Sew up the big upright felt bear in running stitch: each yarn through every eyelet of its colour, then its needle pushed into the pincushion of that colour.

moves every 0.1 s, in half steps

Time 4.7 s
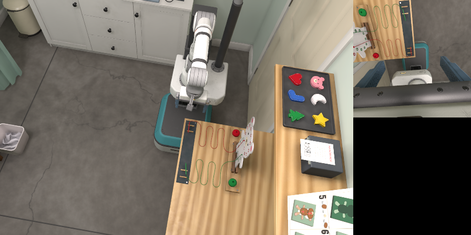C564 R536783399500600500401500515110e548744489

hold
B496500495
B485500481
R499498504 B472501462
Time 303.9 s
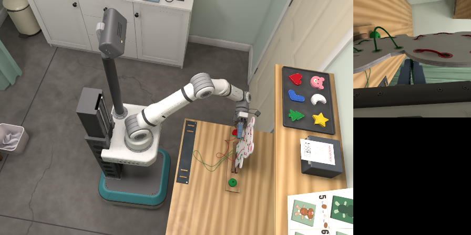C564 R609852396485517403498402483005e550783429

R527500496
R514500497
hold
hold
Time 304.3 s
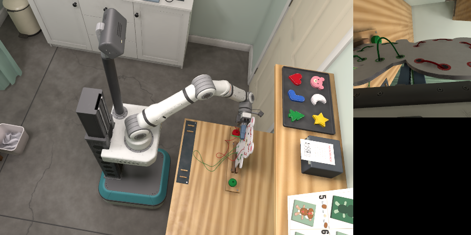C564 R612852395485517403498402483005e552785429

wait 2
R493500500500498500490
R479498503499500497500
R457490503501508491500
R440480501506516484500
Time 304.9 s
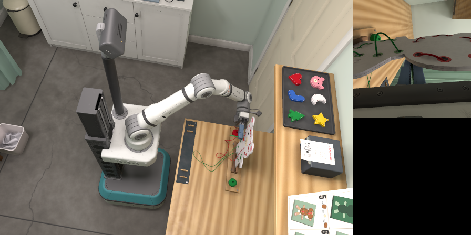C564 R608852396484518403495402483005e549782429

R435466493510530471500
R437454487512540460500
R438448481516544458500
R438446478521542466500
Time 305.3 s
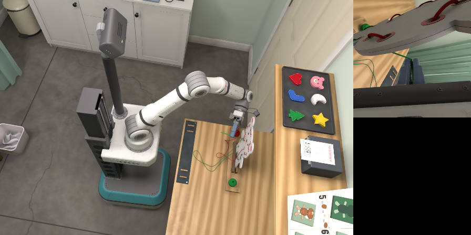C564 R595843393467532411466408479005e541771423

R438444473527530484500
R440444467532518502500
R441446466536510512500
R442446464538506516500
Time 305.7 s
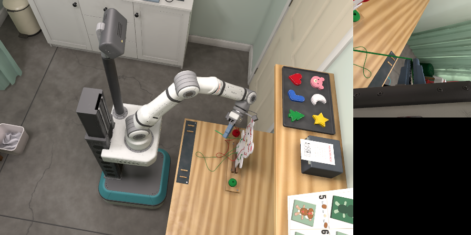C564 R582832387455552427459416466005e528758414

R442442461538504516500
R441438458536502514500
R441434451534500513500
R440428446534498511500
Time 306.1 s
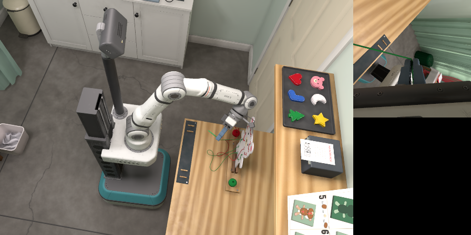C564 R570820378449565443467424444005e513750405

R444422436532496509500
R446416430527492506500
R447416424523490501500
R445414420520490499500
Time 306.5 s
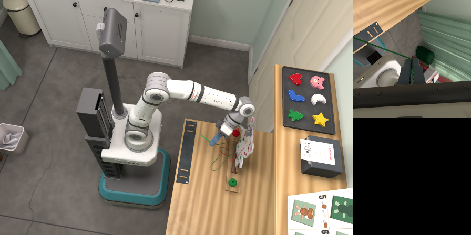C564 R559803364449574456472437427005e498745400

R441414420516490498500
R435414421513494499500
R429416426510498499500
R423418427507500500500
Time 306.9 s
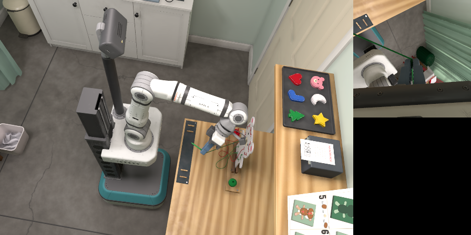C564 R546785348452579463475447419005e486743399

R421420428
R418422428502502501500
R413424428499502504500
R411426428497500508500
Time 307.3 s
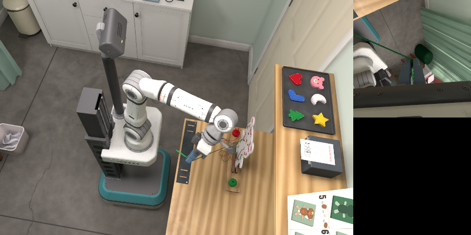C564 R529769333452580465474449418005e479742400

R405428430492500512500
R400432431490498515500
R397436431488498518500
R396438433485498519500
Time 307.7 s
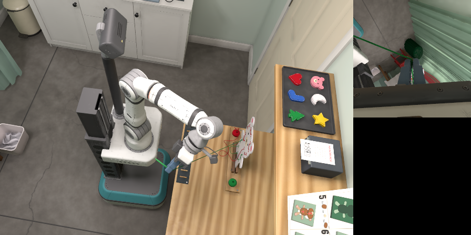C564 R509755318445574461480443420005e476742401

R398440437484498521500
R405444441485498519500
R423454449490498515500
R442462461493498510500
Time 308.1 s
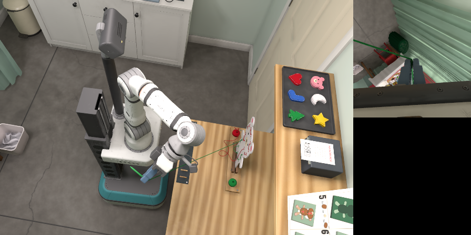C564 R489744306437563454489434426005e474742402

R460470473
R472478481498500503500
R483484486
R488490489
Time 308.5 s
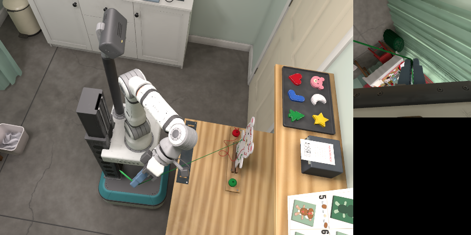C564 R483739301436560453491433427005e475742401

R492492494
hold
hold
hold
R503504502501498498500
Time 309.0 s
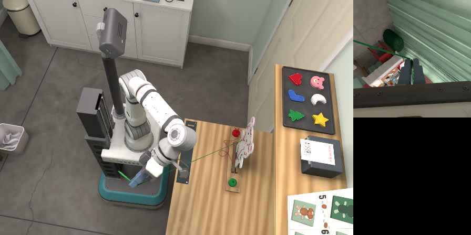C564 R482738301436560453491433427005e475742400

R511510509504494498500
R526522522512490496500
R542534535519484493500
R562548548526478493500
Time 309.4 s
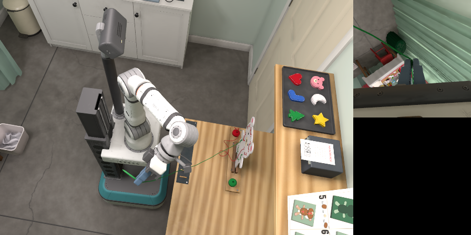C564 R487742305441566453495439421005e474742403

R574558559533474491500
R586566569539470488500
R595572578543466486500
R599576583544464484500
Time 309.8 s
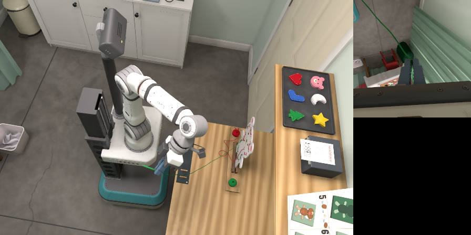C564 R504756319455580461510461409005e472742406

R598576584544464484500
R598574584545464482500
R598574587546464478500
R596574590547464473500
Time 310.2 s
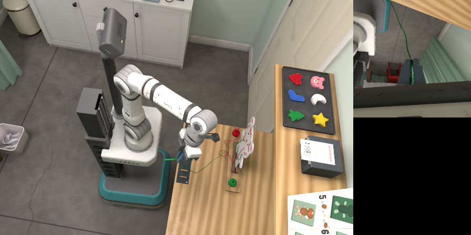C564 R524771336474594479531488406005e471742406

R597572593548464472500
R597568593548464467500
R598568594549464466500
R595566595549466466500
